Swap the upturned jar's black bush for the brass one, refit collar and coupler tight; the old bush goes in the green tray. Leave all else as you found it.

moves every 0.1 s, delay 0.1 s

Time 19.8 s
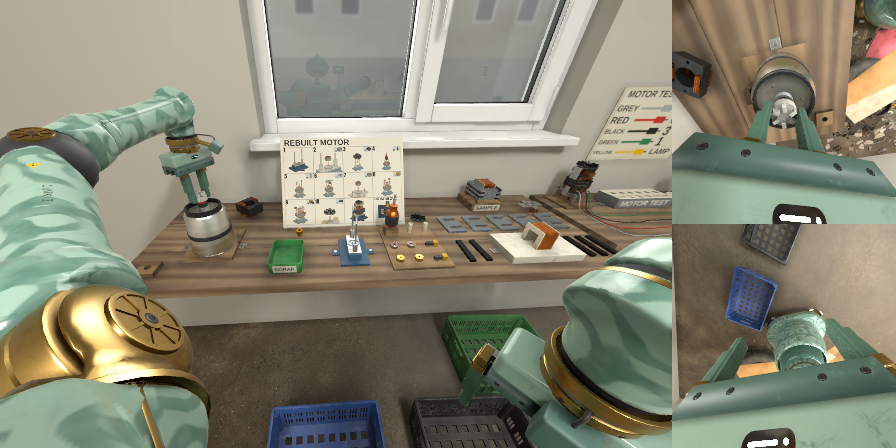C532 R549586273501600500565499424110e595517219 L407572397500600500474500403032e405525326 E550532

L501498501502442500500
L501498501502442501500e502491499
L501498501501443501500e500499500
L501498501501443501500e500500500
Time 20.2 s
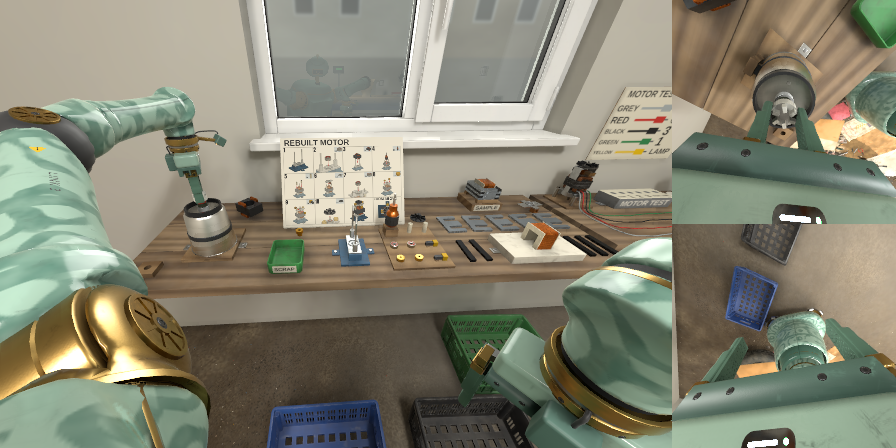C532 R549586273501600500565499424110e595517219 L407572397500600499554500416032e407520326 E550532

L501498501502442501500e499500500
L501498501502442501500e499499499
L501498501502442501500e499499500
L501498501501442501500e500500500
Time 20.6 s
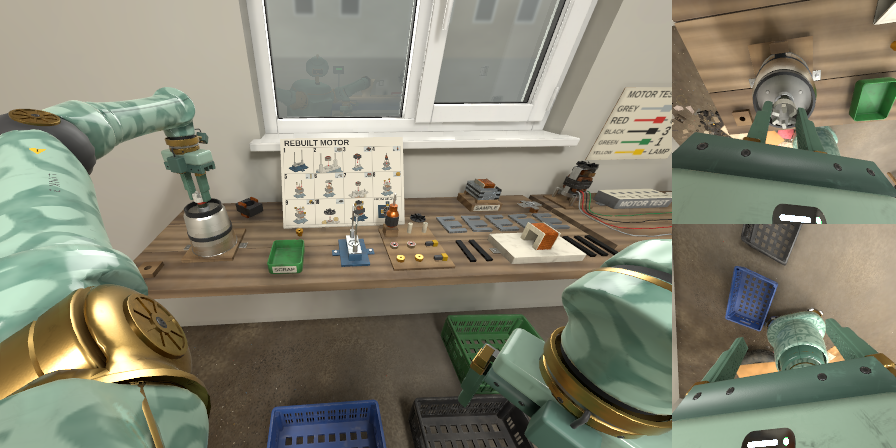C532 R549586273501600500565499424110e595517219 L408572397501600499598499482032e407521326 E550532

L501497501501442502500e501499501
L501497501501441502500e501499501
L501497501501441502500e501498500
L500497501501442501500e501498500
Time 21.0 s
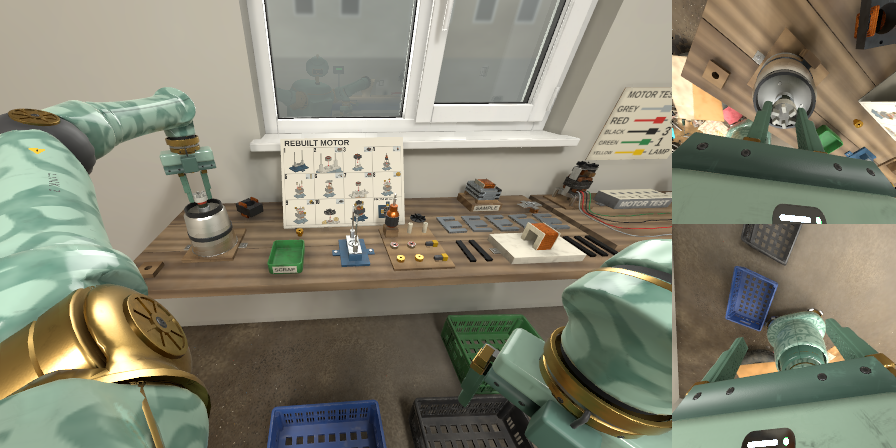C532 R549586273501600500565499424110e595517219 L408572397500600500580500560032e407521326 E550532

L500497501501442501500e501499500
L500497501501442501500e501499500
L500497501501446501500e502497500
L500497501501465501500
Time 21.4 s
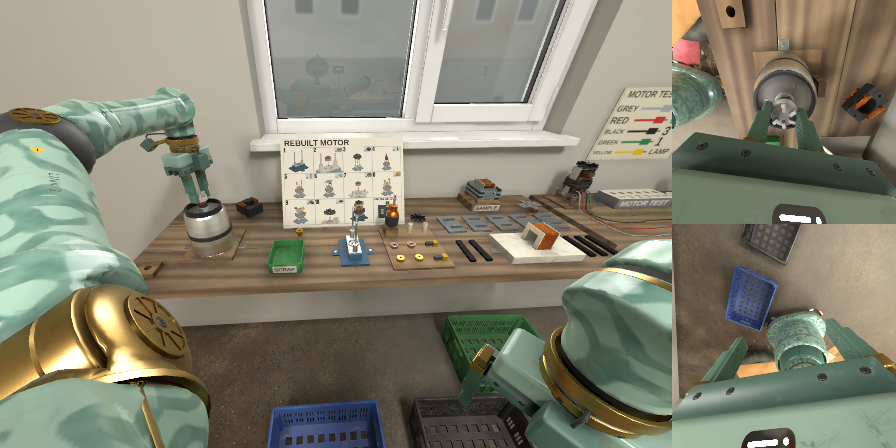C532 R549586273501600500565499424110e595517219 L408572397500600499510500599032e407520326 E550532

L500497501501486501500
hold
hold
L500497501501499500511
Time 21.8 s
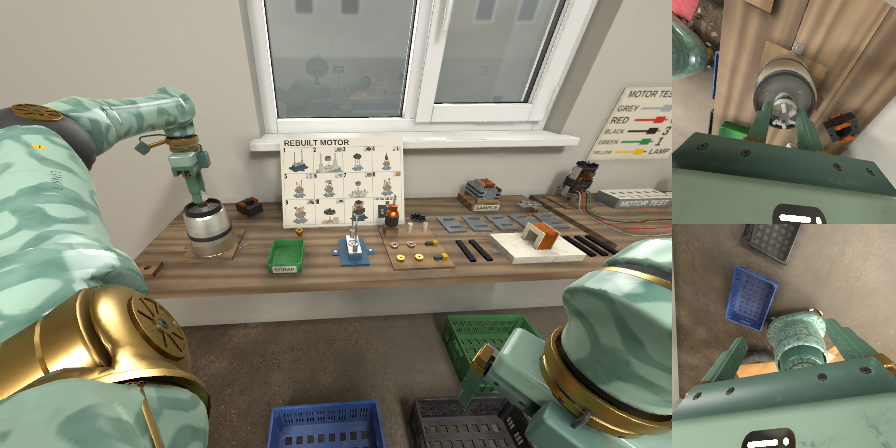C532 R549586273501600500565499424110e595517219 L408572397500600499479501598032e408519326 E550532

hold
L500498500
hold
L500499499500504500500
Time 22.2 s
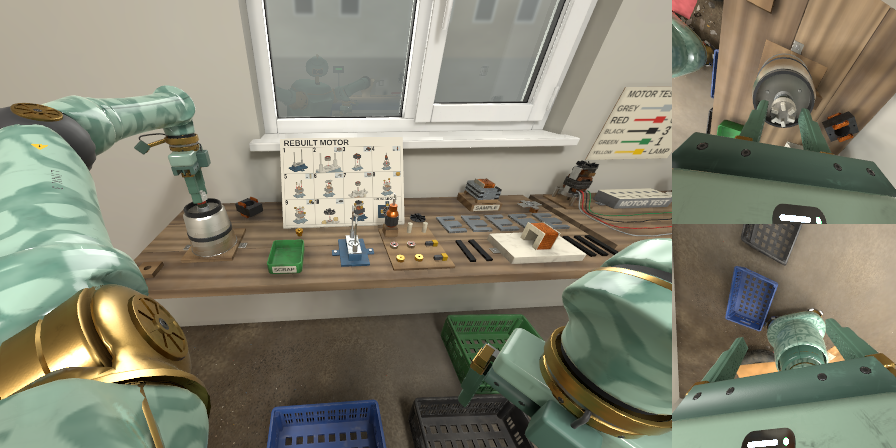C532 R549586273501600500565499424110e595517219 L408571398500600500478500598043e408519326 E550532

L500500499500524500500
L500500500500545500500
L500500500499556499500
L500500500499558499500
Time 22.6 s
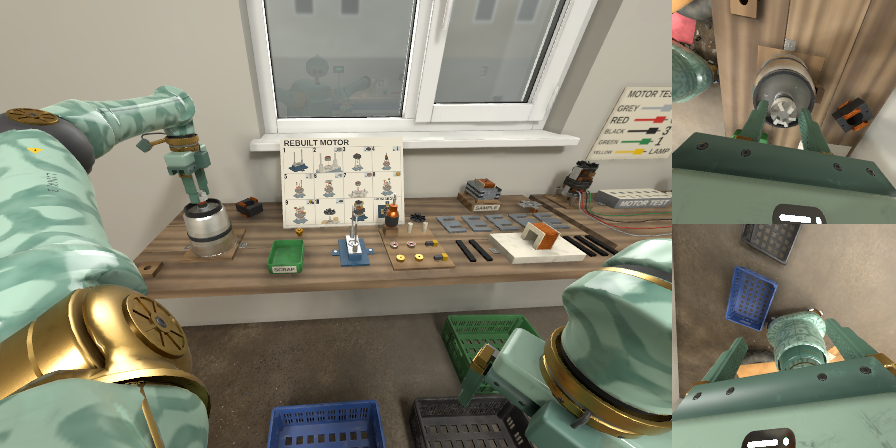C532 R549586273501600500565499424110e595517219 L408571398500600500510500599043e407521325 E550532

L500500499499557499500
L500500499500558500500
L500500500500558500500
L501500500499558500500e499516502
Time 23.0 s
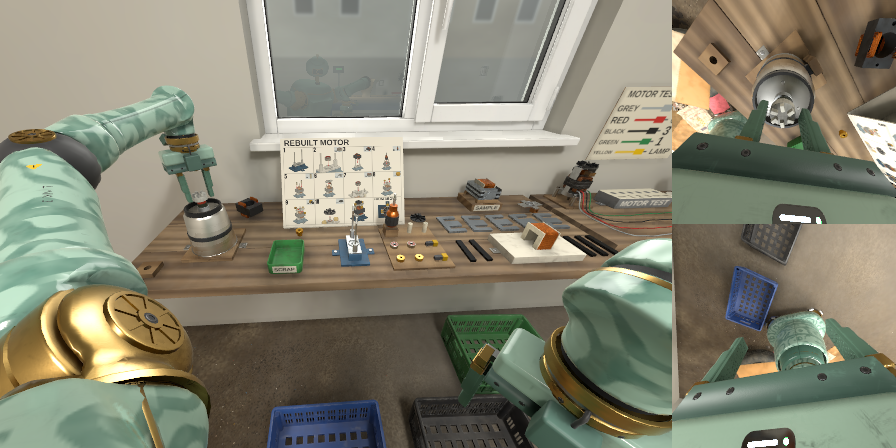C532 R549586273501600500565499424110e595517219 L408572398500600500580500560043e405527326 E550532

L500500500499558499500
L500500499499558499500
L500500499499558500500
L500499499500558500500
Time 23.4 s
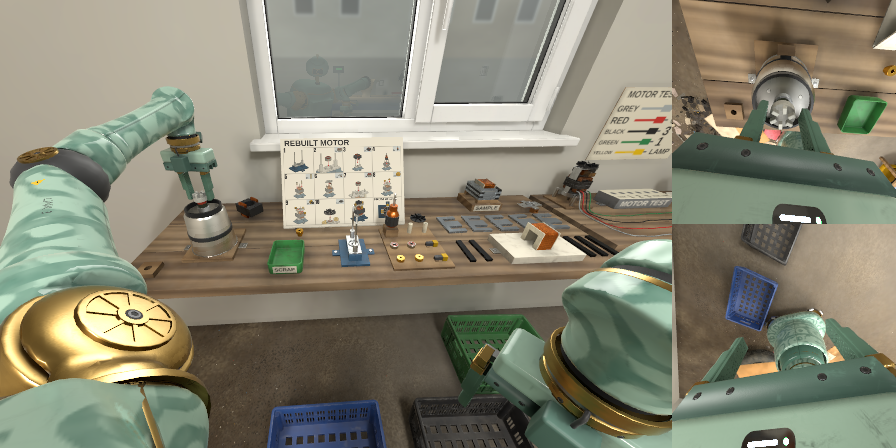C532 R550586273501600500565499424110e595517219 L408572398501600500598499481043e405533327 E550532

L500499500500557500500
L500500499499558500500
L500500499499558499500
L500500500499558499500
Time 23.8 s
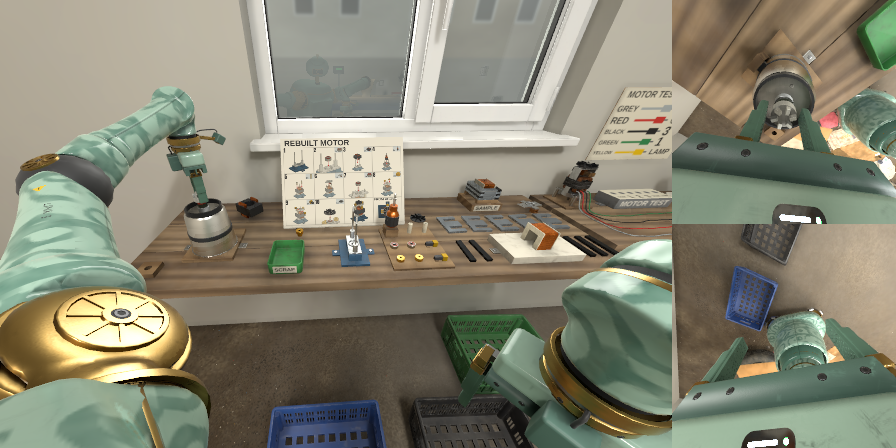C532 R550586273501600500565499424110e595517219 L408572398500600500552500414043e405535328 E550532

L499499500499557500500
L500500499500558500500
L500500499500558499500
L500499500499558499500
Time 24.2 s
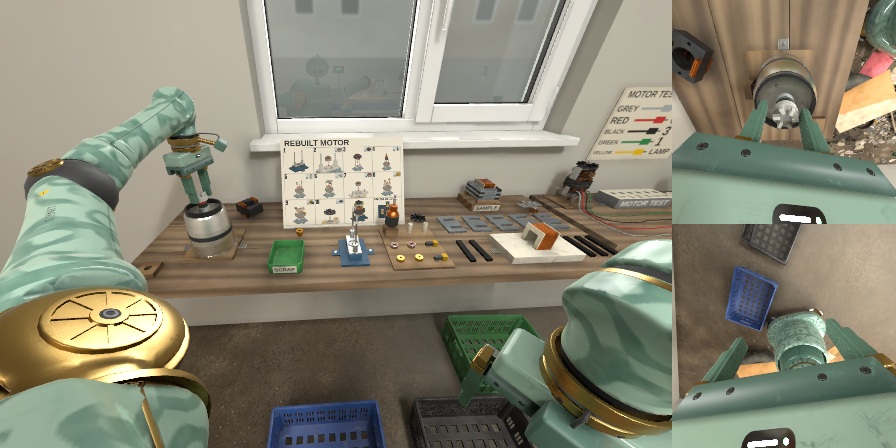C532 R549586273501600500565499424110e595517219 L408572398500600500472500404043e405536328 E550532

L500499500499558500500e502507502
L500500500500558500500
L500499499500558499500
L499499499499558499500
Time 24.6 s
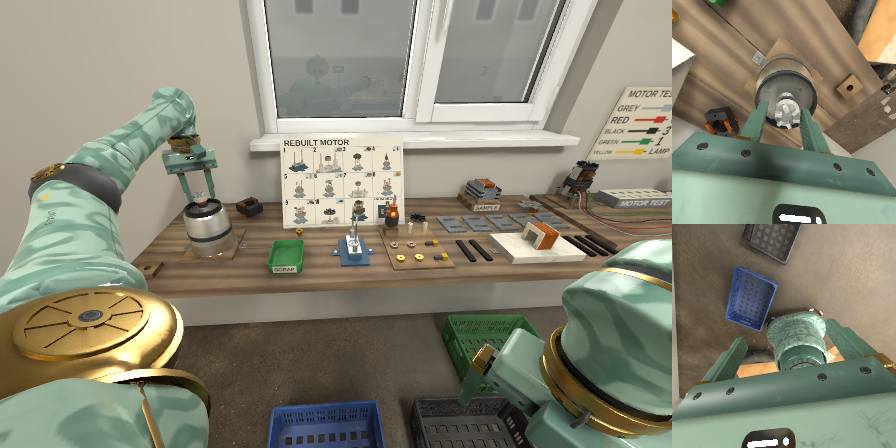C532 R549586273501600500565499424110e595517219 L408572398500600500410500456043e405538328 E550532

L499499500499558500500
L500500500499554500500
L500500499500536500500
L500499499500514499500
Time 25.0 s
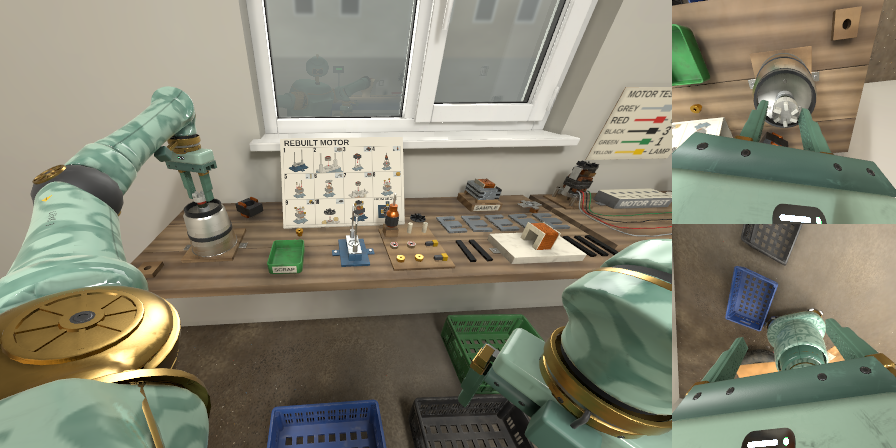C532 R549586273501600500565499424110e595517219 L408572398500600500407500535043e406539329 E550532

hold
L500500500500500500460
L500500500500500500460
L501499499500500500467
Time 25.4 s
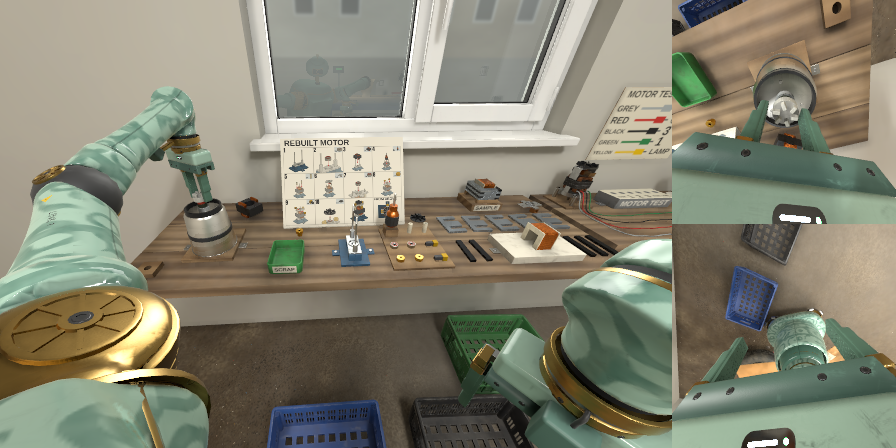C532 R549586273501600500565499424110e595517219 L408572398500600500412500547033e406539329 E550532

hold
L501499499500496500500
L501499499500476500500
L501499499501455500500
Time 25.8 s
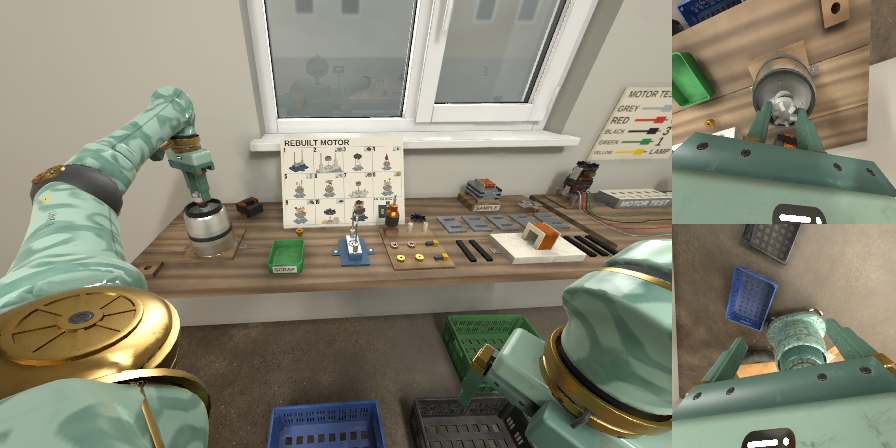C532 R549586273501600500565499424110e595517219 L408572398500600500411500546033e406539329 E550532

L501499499501444500500
L502499499501442501500
L502499499501441501500e499501499
L502499499501441501500
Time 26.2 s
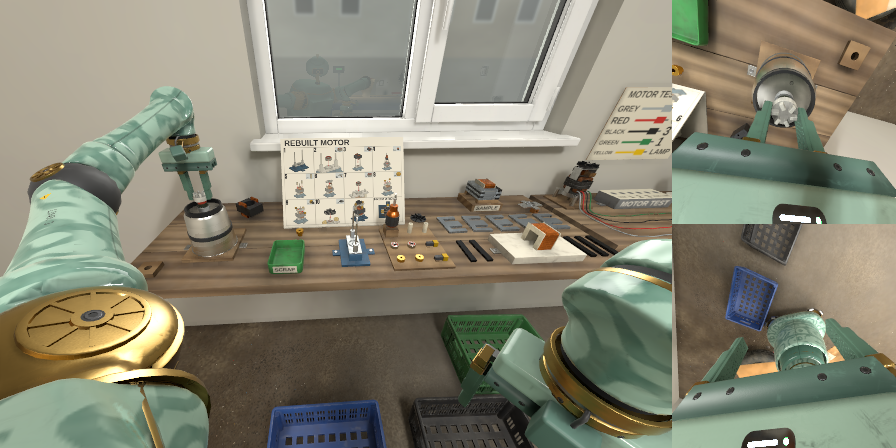C532 R550586273501600500565499424110e596517219 L407572398500600500403500477033e406538328 E550532

L503499499500442501500
L503499499500441501500
L504499499500441501500
L504499500501440500500
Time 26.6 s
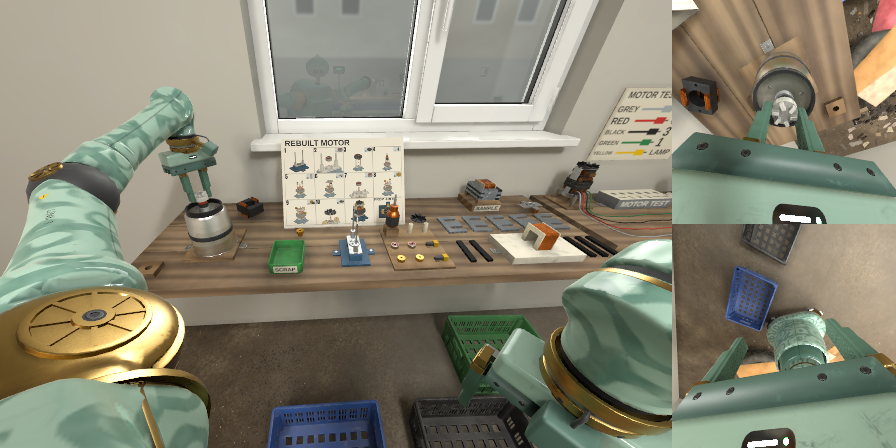C532 R550586273501600500565499424110e596518219 L407572398500600500451500413033e406537328 E550532

L504499500501441500500
L504499501501441500500
L504499501501441500500
L504499502502441500500e500498500
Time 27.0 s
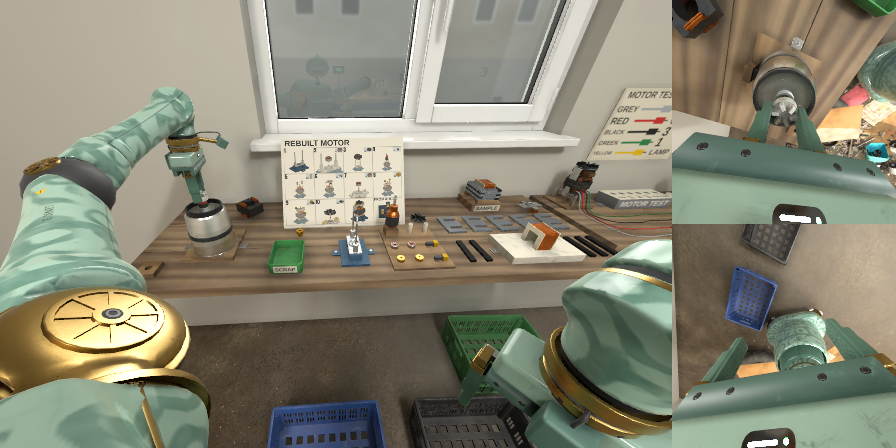C532 R550586273501600500565499424110e596518219 L407572397499600499532500405033e405536328 E550532

L504499503502441500500
L504499503503441500500
L503499503503441501500
L503498503502441501500
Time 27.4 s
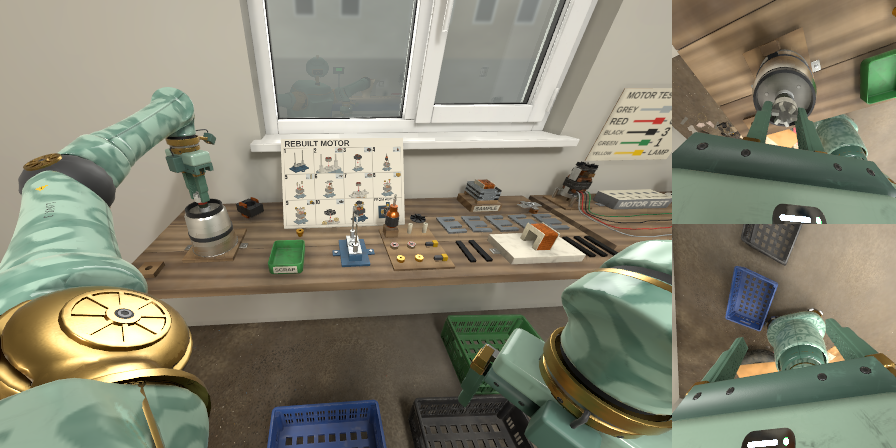C532 R550586273501600500565500424110e596518219 L407572397500600499592499460033e405534328 E550532

L502498503502442501500
L501498503502441501500
L501498503502440502500e501490498
L500498503502440502500
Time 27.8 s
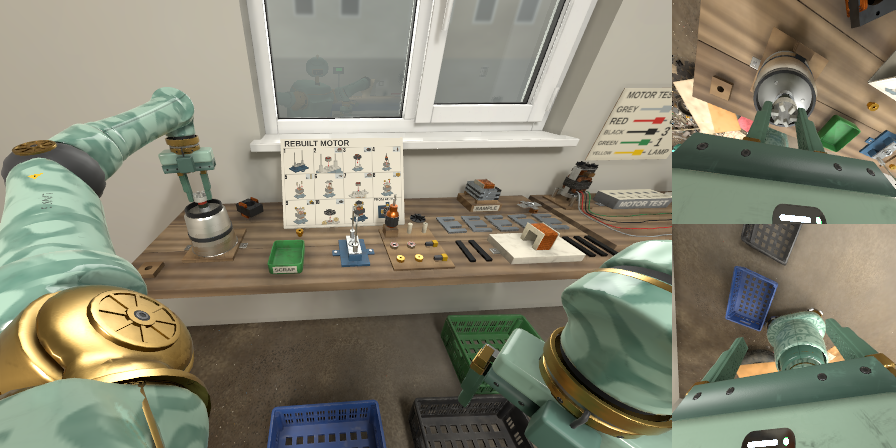C532 R550586273501600500565500424110e595518219 L408572397501600499592500540033e405529327 E550532

L500498503501440502500
L500498502501441502500
R500500500 L499497502501441502500
L499497502501445502500
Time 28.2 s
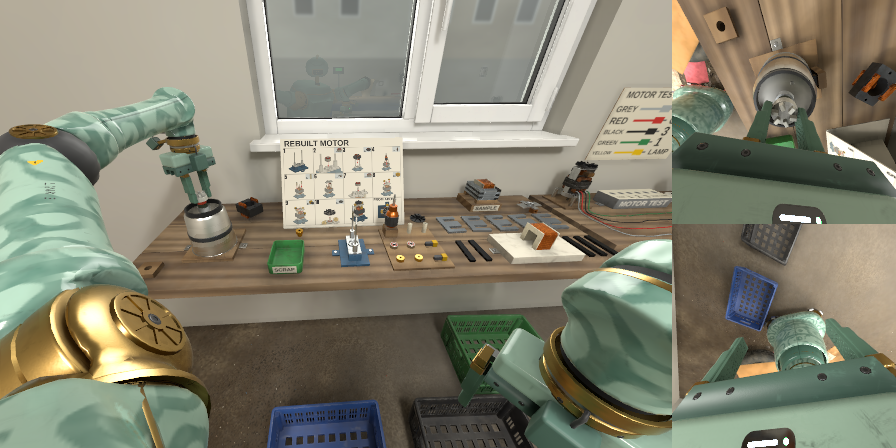C532 R549586273501600500565500424110e595518219 L408572397501600499531500595033e406524326 E550532

L499497501501464501500
hold
hold
L499497501501499501500
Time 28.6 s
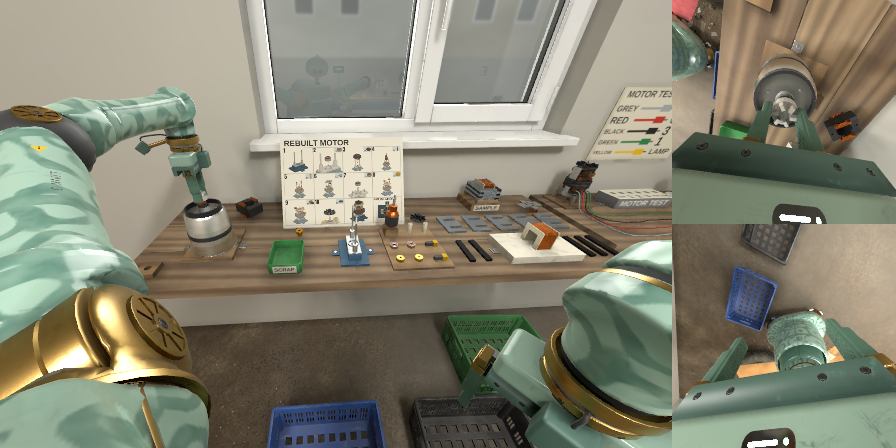C532 R550586273501600500565499424110e595517219 L408572397501600499480501598033e407520326 E550532

hold
hold
L499497501501500500511
hold
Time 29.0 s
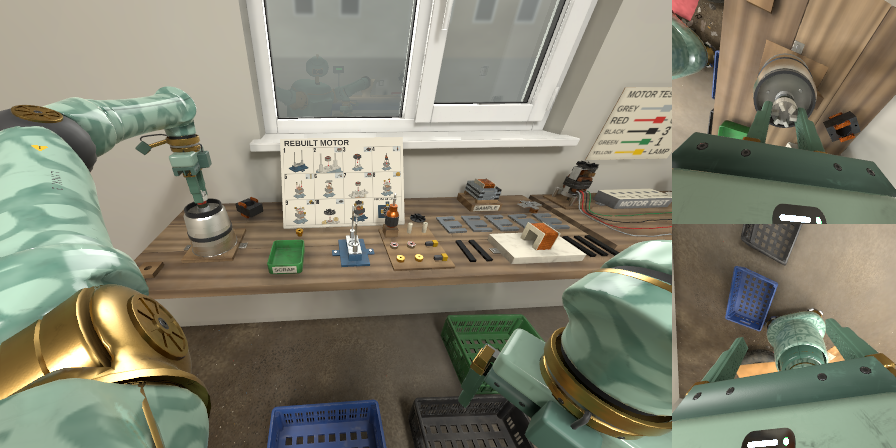C532 R550586273501600500565499424110e595517219 L408572398500600499479501598033e408520326 E550532

L499498500
hold
L500499499500503500500
L500500499500523500500
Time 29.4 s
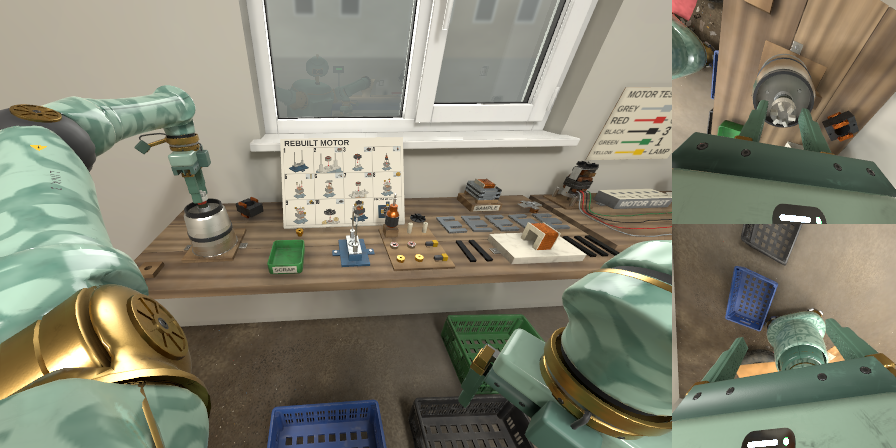C532 R550586273501600500565499424110e595518219 L408571398500600500480500598044e408520326 E550532

L500500500500544500500
L500500500499556500500
L500500500499557499500e496520502
L500500499499558499500
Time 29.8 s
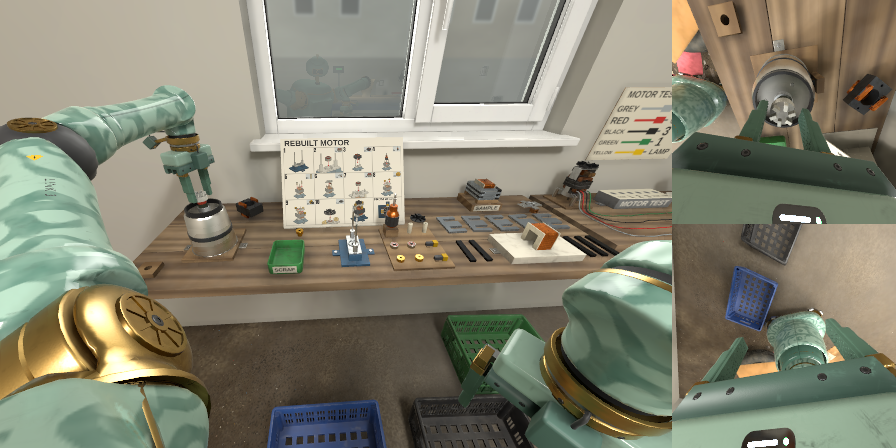C532 R550586273501600500565499424110e595517219 L408571398500600500540500592044e406523326 E550532

L500500500499558499500
L500500499499558500500
L500500499500558500500
L500500499500558500500
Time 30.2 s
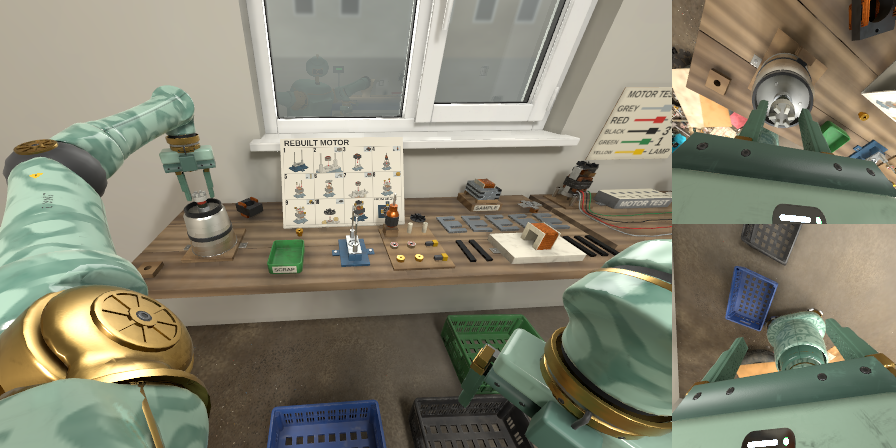C532 R549586273501600500565500424110e595517219 L408571398500600500595500532044e405530327 E550532

L500499500499558499500
L500500500499557499500
L500500500499558500500
L500499499500558500500
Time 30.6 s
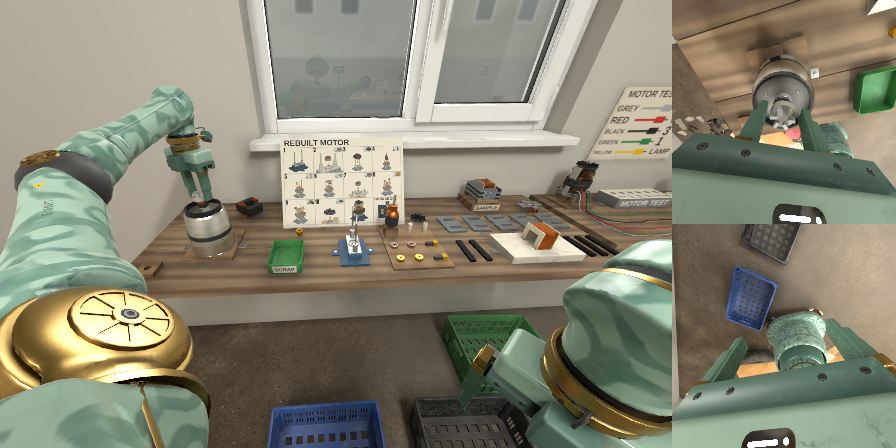C532 R549586273501600500565499424110e595517219 L408572398501600500588499452044e405533328 E550532

L500499499499558499500
L500500499499558499500
L500500500500558500500
L500500500500558500500
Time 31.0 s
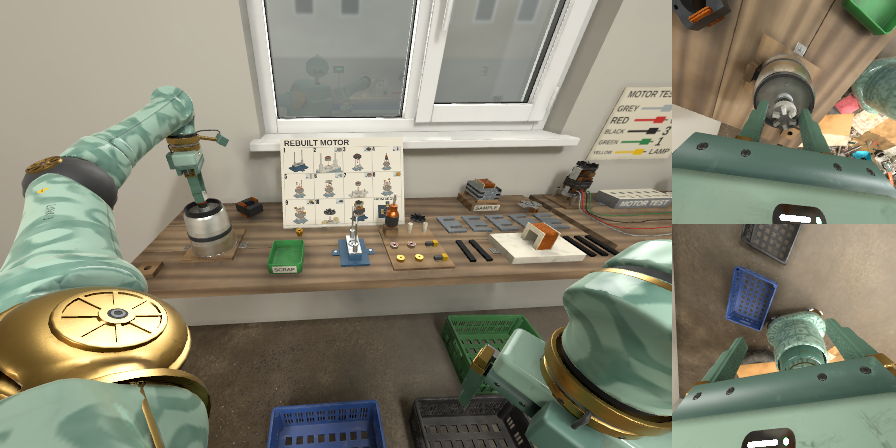C532 R549586273501600500565499424110e595517219 L408572398501600500523500403044e405536328 E550532

L500499499500558500500e500507503
L500500499499558499500
L500499500499558499500
L499500500499558500500
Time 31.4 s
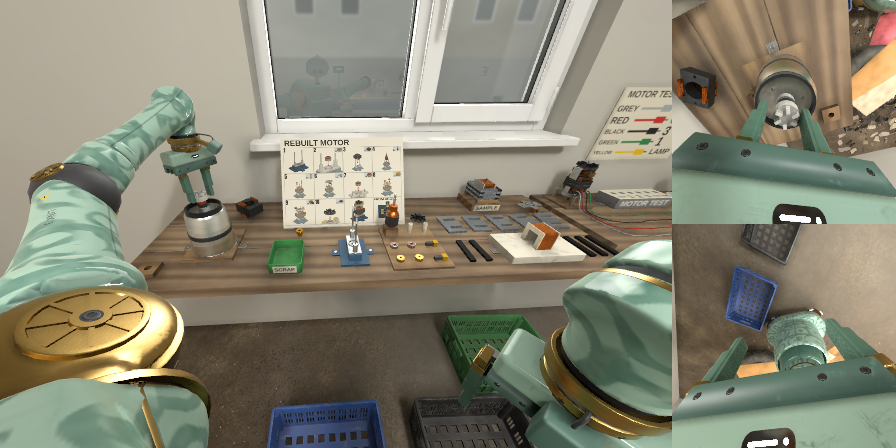C532 R550586273501600500565499424110e595517219 L408572398500600500444500417044e405538329 E550532

L500499500500559500500
L500500499500558499500
L500499499499558499500
L499499499499558500500
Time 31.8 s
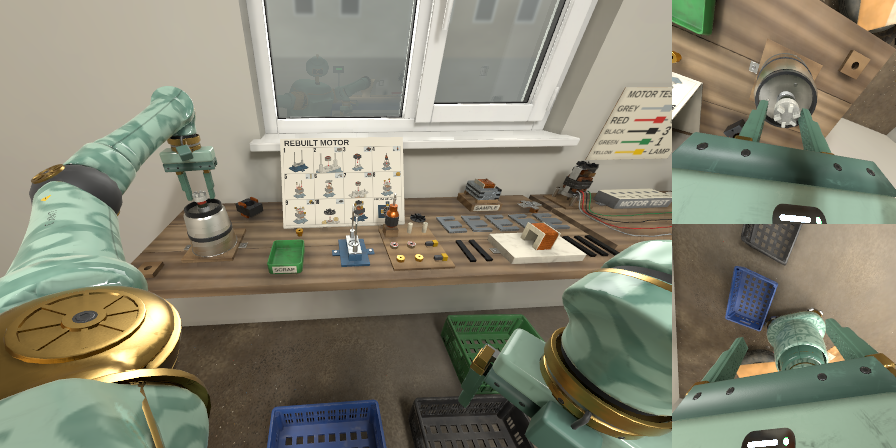C532 R550586273501600500565499424110e595517219 L408572398500600500401500486044e406538329 E550532

L500499500499555500500
L500500500500535499500
L500500500500514499500
hold
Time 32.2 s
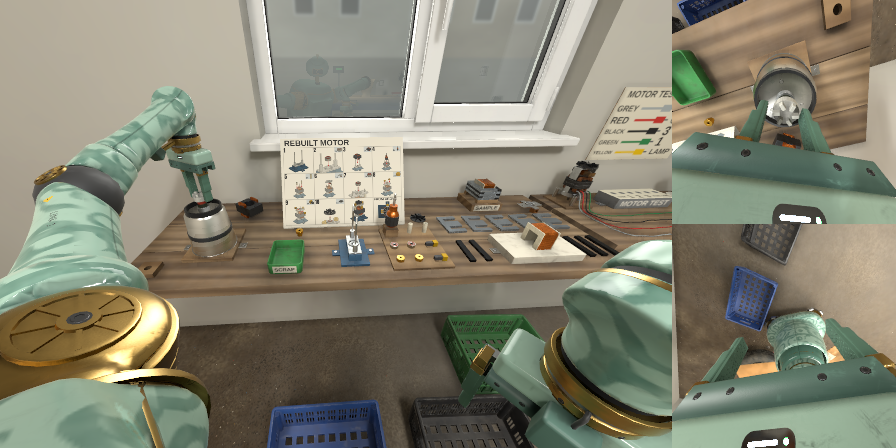C532 R549586273501600500565499424110e595517219 L408572398500600500411500547044e406539329 E550532

L500499499500500500460
L500499499500500500460
L501499499500500500467
hold
L501499499500496500500
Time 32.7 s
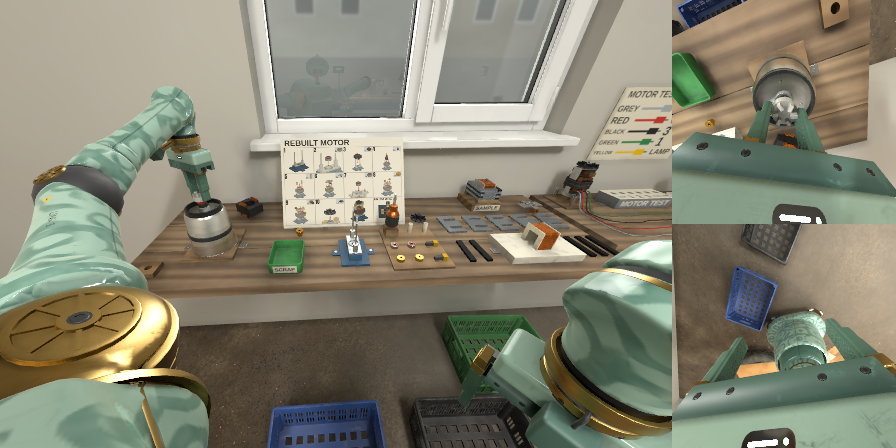C532 R550586273501600500565499424110e596517219 L408572398500600500412500547033e406539329 E550532

L501499499500476500500
L501499499501455500500
L501499499501445501500
L501499499501442501500
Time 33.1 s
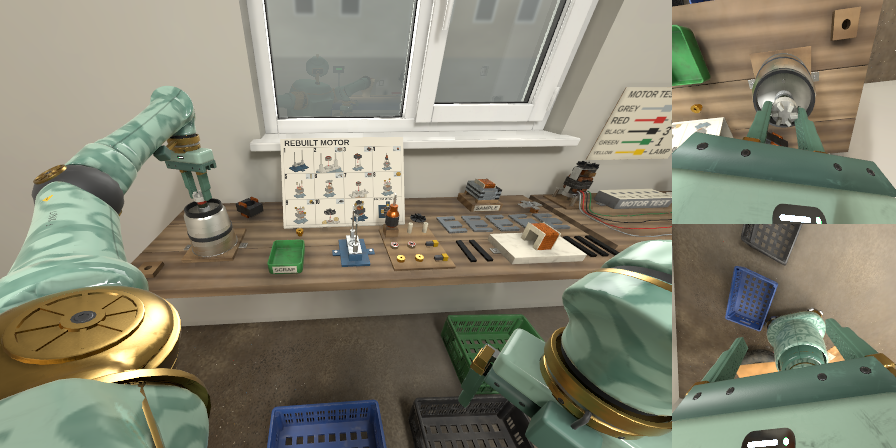C532 R550586273501600500565499424110e596517219 L408572398500600500402500518033e406538329 E550532

L502499499501441501500e499501499
L502499499501441501500
L503499499500441501500
L503499499500441501500
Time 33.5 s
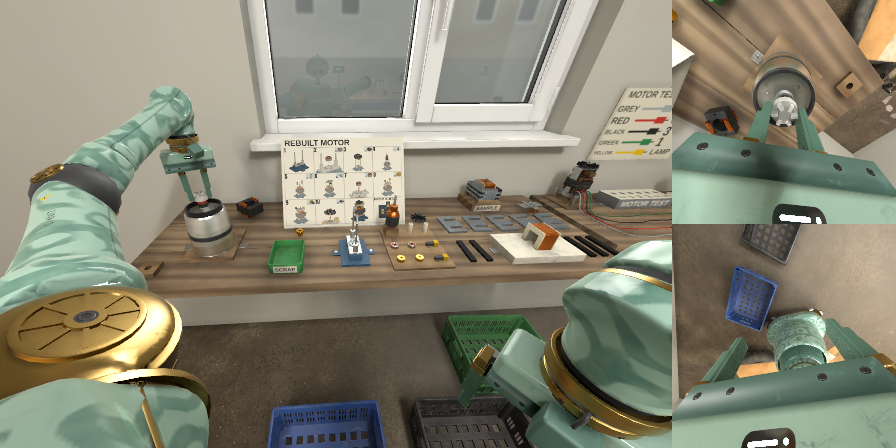C532 R550586273501600500565499424110e596517219 L407572398500600500420501439033e406538328 E550532

L504499499500441501500
L504499500501441500500
L504499500501441500500
L504499501501441500500
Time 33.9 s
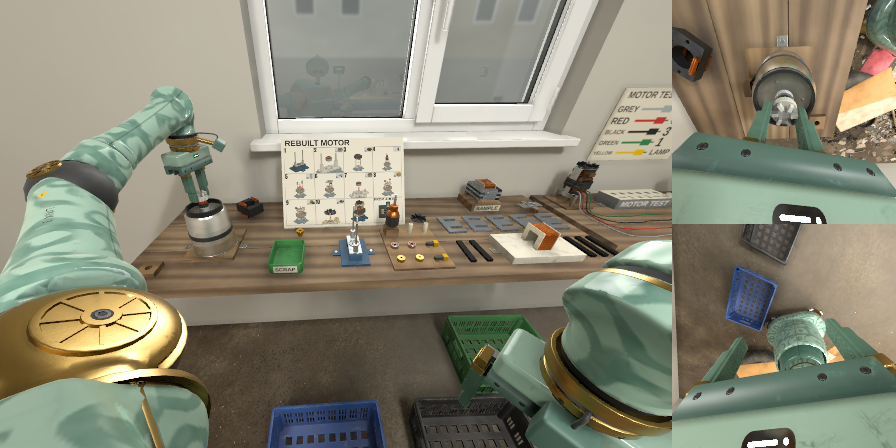C532 R550586273501600500565499424110e596517219 L407572398499600500491500400033e405537328 E550532

L504499502501441500500
L504499502502441500500e500498500
L504498503502441500500
L504498503502442500500
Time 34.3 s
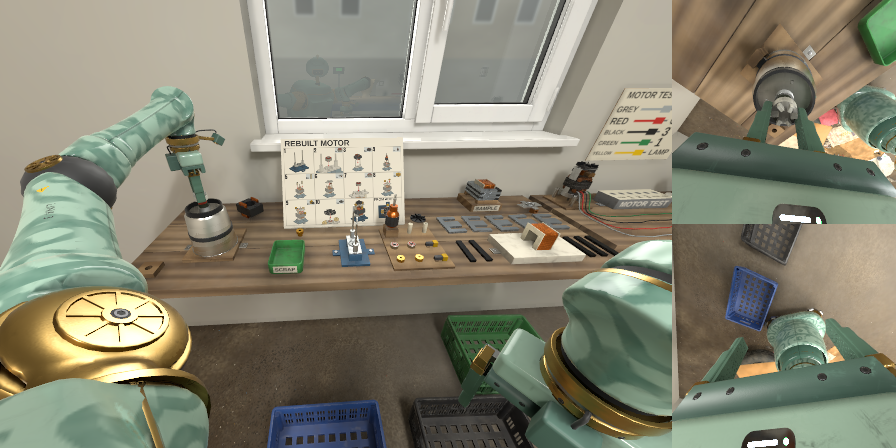C532 R550586273501600500565500424110e596517219 L407572397500600499568499427033e405535328 E550532

L503498503503441501500
L503498503503441501500
L502498504502441501500e501492500
L502498504502441501500e501493500
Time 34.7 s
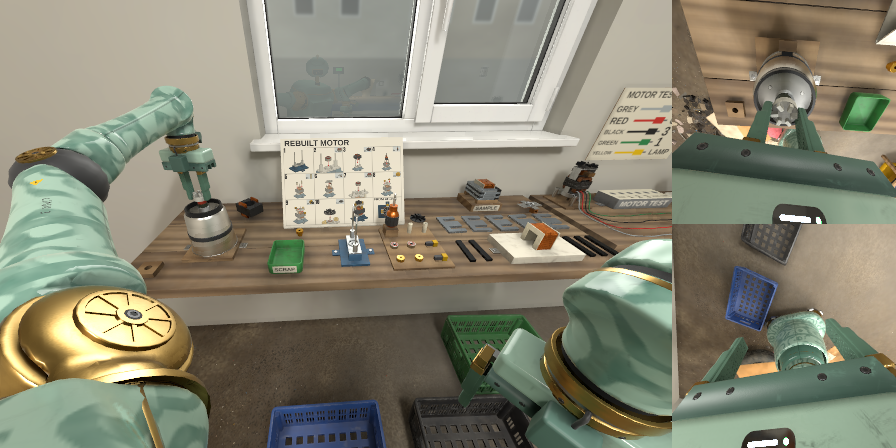C532 R549586273501600500565500424110e596517219 L408571397500600499600500501033e405532327 E550532

L501498503502441502500
L500498503502441502500
L500498503501441502500
L500498503501441501500
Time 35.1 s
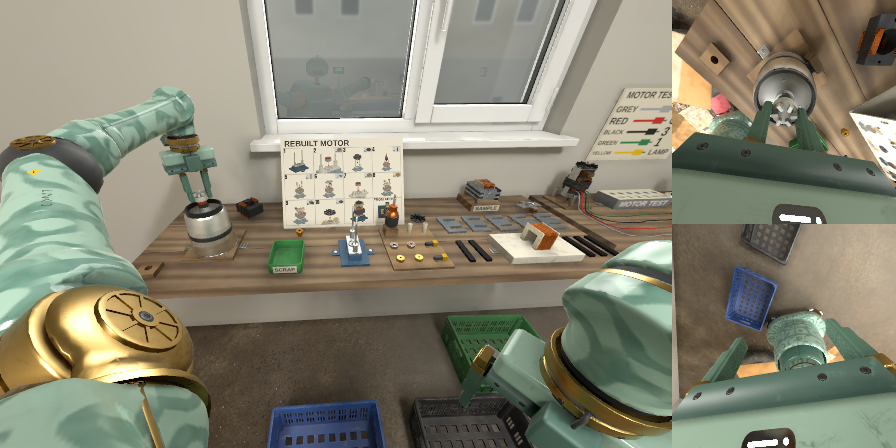C532 R550586273501600500565500424110e595518219 L408572397501600499567500574033e405528327 E550532

L499498502501440502500
L499498502501444502500
L499498501501464501500
hold
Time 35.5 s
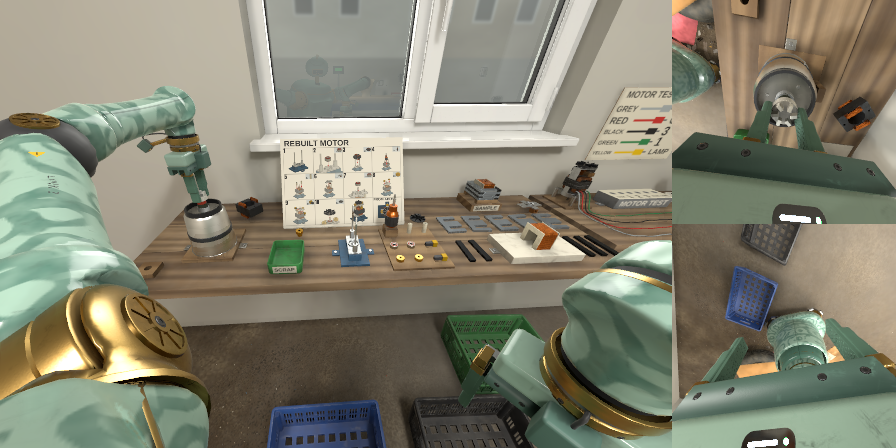C532 R550586273501600500565499424110e595518219 L408572398501600499492501600033e407521326 E550532

L499498501501497501500
hold
hold
L499498501501499501511
hold
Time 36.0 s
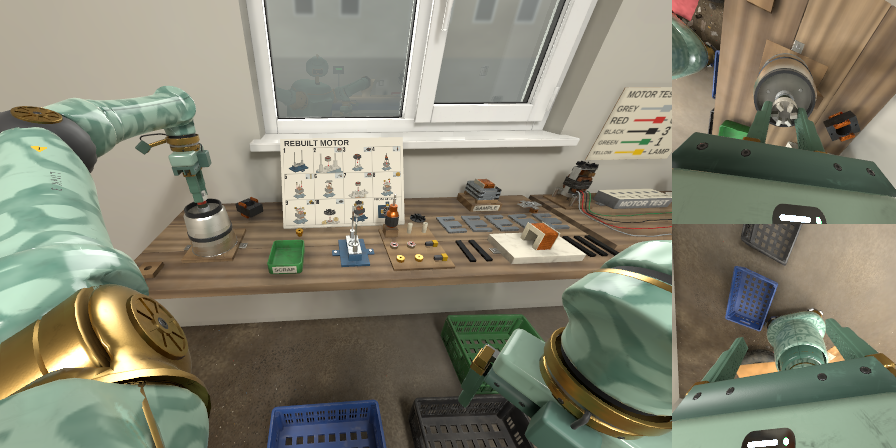C532 R550586273501600500565499424110e595517219 L408572398501600499479501598033e407520326 E550532

L499498500
L499499499500500500500
L500499500500504500500
L500499500500523500500e496511501
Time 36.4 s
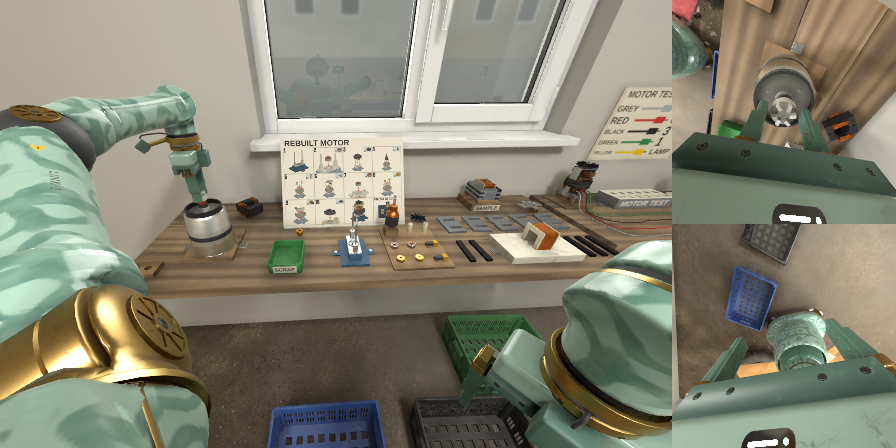C532 R550586273501600500565499424110e595518219 L408571398500600500479500598044e407520326 E550532

L500500500500544499500
L500500500499556499500
L500500499499558500500
L500500499499558500500
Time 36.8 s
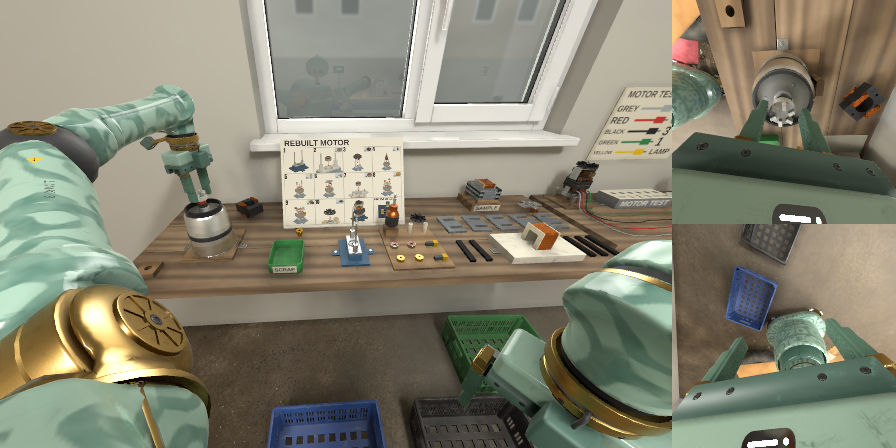C532 R550586273501600500565499424110e596517219 L408571398500600500530500595044e406525326 E550532

L500500499499558499500
L500500500499559499500
L500500500500558499500
L500499499500558499500
